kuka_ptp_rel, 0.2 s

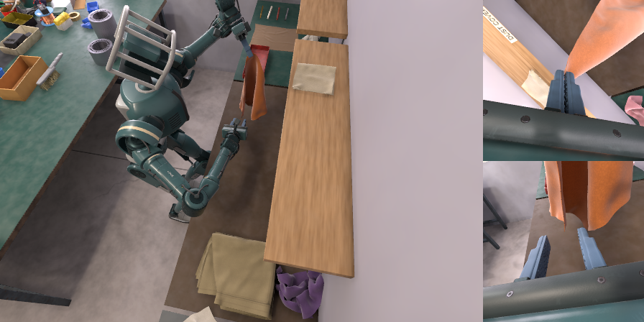R joints 79 37 -97 116 106 -12 -36, 379 88 936, 5 95 -31, 100 -3 7, 40. L joints 108 54 -49 110 102 -104 85, 403 207 1230, 53 -33 -78, -22 84 -50, 2. Torso joints 325. Base. Camera 531 -738 1929, -9 52 -85, 99 17 0

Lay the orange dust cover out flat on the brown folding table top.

R: PTP_REL {A1 0.65, A2 -1.73, A3 -1.14, A4 -1.09, A5 -1.08, A6 1.13, A7 1.46}
R: GRIP(30.1)
L: GRIP(3.9)
